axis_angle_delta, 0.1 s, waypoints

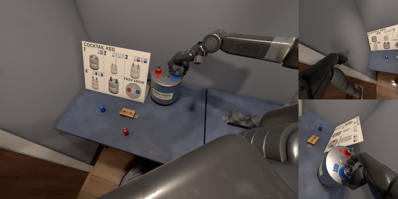R 448 -357 214, 1 0 -100, 82 57 0, 38, tips 15 20 124, 24 73 125, 7 74 126, -10 40 66, -21 39 60. L 343 353 612, 0 0 -100, -100 0 0, 96, tips 15 12 123, 21 -106 124, 4 -106 125, -13 -107 122, -28 -104 102. Base. Head -23 54. Camera 57 -29 661, 53 -23 -81, -40 -92 0

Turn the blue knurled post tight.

right position: 0.1 0.1 -0.1; rotation: 0.00 -0.01 1.00 10.7; gripper: 3.8; thumb: -0.1 0.0 0.0; index: 0.0 -0.1 0.0; middle: 0.0 0.0 0.0; ring: 0.0 0.0 0.0; little: 0.0 0.0 0.0
left position: 0.1 0.0 0.0; rotation: -1.00 0.01 0.07 0.2
base: 0.1 0.0 0.1
